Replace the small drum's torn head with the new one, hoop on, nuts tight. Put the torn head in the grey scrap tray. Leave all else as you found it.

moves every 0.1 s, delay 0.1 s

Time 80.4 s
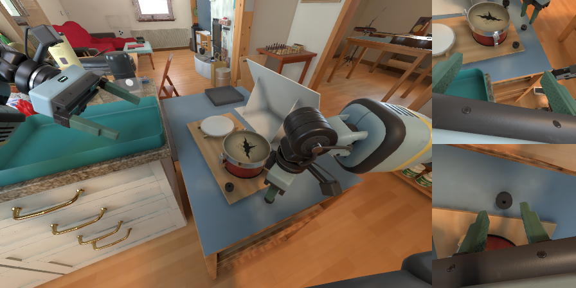C544 R538595304500600500433500426044e615543289 L449545322583556506500510400110e379562262 E493544

R502479510499526500500e497488501
R501491506500543500500e499492500
R501496504500551500500
R501497505500552500500
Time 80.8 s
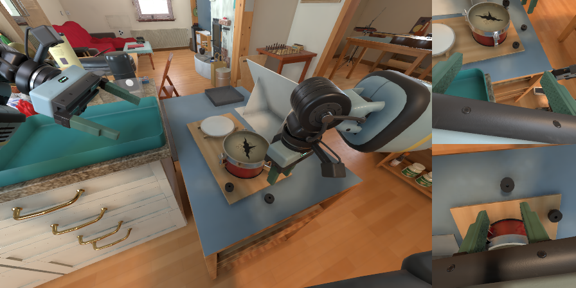C544 R539585307500600500410500456044e614537290 L449545322583556506500510400110e378562262 E493544

R501496506500552500500
R501497505500552500500e499495500
R501497505500552500500e501493499
R501497506500552500500e499494500
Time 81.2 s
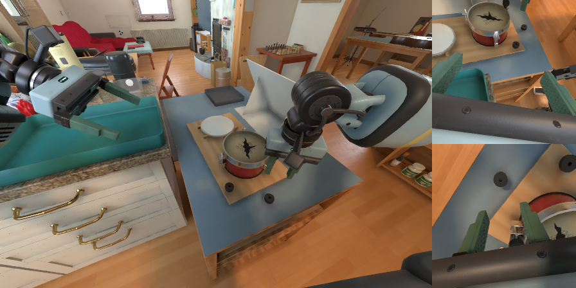C544 R539584310500600500406500534044e614536290 L449545322583556506500510400110e378562262 E493544

R501498507500552500500e500497500
R501498507500552501500e500497500
R501498507500552501500e500497500
R501498507500552500500e499497500
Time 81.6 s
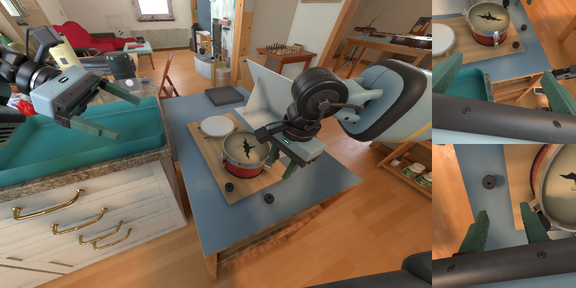C544 R540583313500600500459500591044e614534289 L449546322583556506500510400110e379562262 E493544

R501499507500552500500e499496500
R501499507500551500500e500497500
R502498507500552500500e499496500
R502499508500552500500
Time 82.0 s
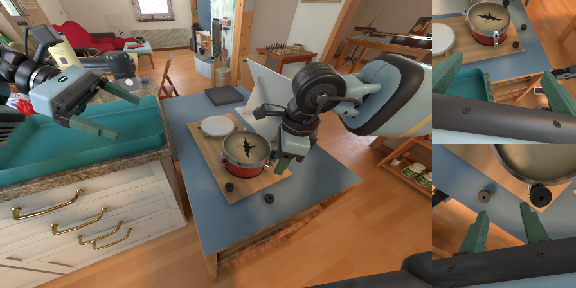C544 R540582316500600500537500593044e614532289 L449545322583556506500510400110e379562262 E493544

R501499508499552500500
R501499508499552500500
R501499508500552500500e499495500
R502499508500552500500e498493500
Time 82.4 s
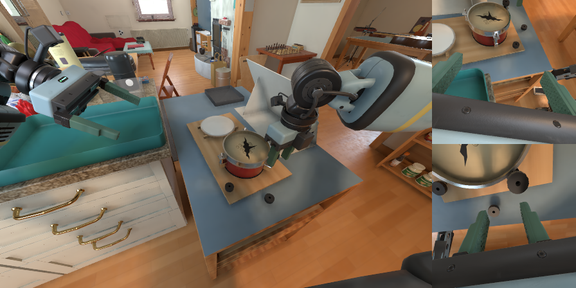C544 R541581319500600500592500538044e613532290 L449545322583556506500510400110e379562262 E493544

R502499508500552500500
R501499508500552500500
R501499508500552500500
R502499508500551500500
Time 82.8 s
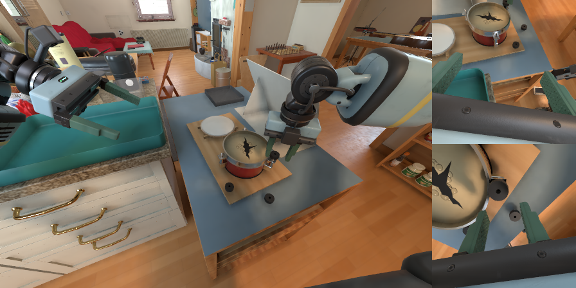C544 R542581323500600500588500452044e612530290 L449545322583556506500510400110e378562262 E493544

R502499508500552500500e498493500
R501499507500552500500
R501498507499550500500
R501499507499544500500
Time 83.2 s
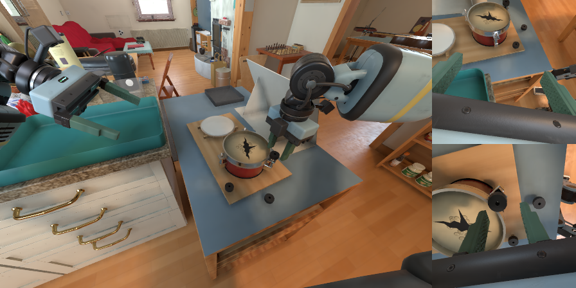C544 R542581326500600501536500407044e611528290 L449545322583556506500510400110e378562262 E493544

R501500504500528500500
R501500502500513500500
hold
R500500500500501500500
